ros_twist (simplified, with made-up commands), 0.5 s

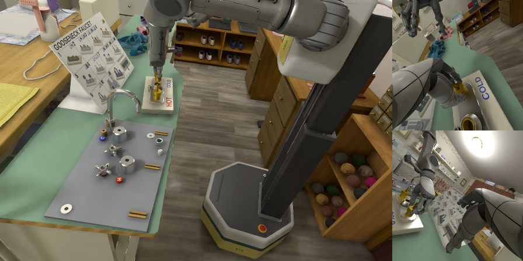R 698 -210 1031, 27 55 -79, 35 70 62, 104, tips 9 -10 133, 25 112 135, 6 113 135, -11 113 131. L 629 -32 919, 0 0 -100, -46 89 0, 27, tips 15 -29 133, 25 -72 135, 4 -72 134, -11 -46 61. Base. Camera 266 935 1479, 11 -75 -66, -96 -25 12

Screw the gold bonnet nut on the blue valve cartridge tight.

right_twist: {linear: {x: 0.000, y: 0.000, z: 0.000}, angular: {x: 0.00, y: 0.00, z: 0.00}}
right_gripper: {position: 0.104}
right_thumb: {thumb_x: 0.000, thumb_y: 0.000, thumb_z: 0.000}
right_index: {index_x: 0.000, index_y: 0.000, index_z: 0.000}
right_middle: {middle_x: 0.000, middle_y: 0.000, middle_z: 0.000}
right_ring: {ring_x: 0.000, ring_y: 0.000, ring_z: 0.000}
left_twist: {linear: {x: 0.001, y: 0.001, z: 0.000}, angular: {x: 0.00, y: -0.01, z: -0.23}}
left_gripper: {position: 0.012}
left_thumb: {thumb_x: -0.003, thumb_y: -0.001, thumb_z: 0.000}
left_index: {index_x: 0.000, index_y: 0.000, index_z: 0.000}
left_middle: {middle_x: 0.001, middle_y: -0.002, middle_z: 0.002}
left_ring: {ring_x: 0.000, ring_y: 0.000, ring_z: 0.000}
cmd_vel: {linear: {x: 0.000, y: 0.000}, angular: {z: 0.000}}
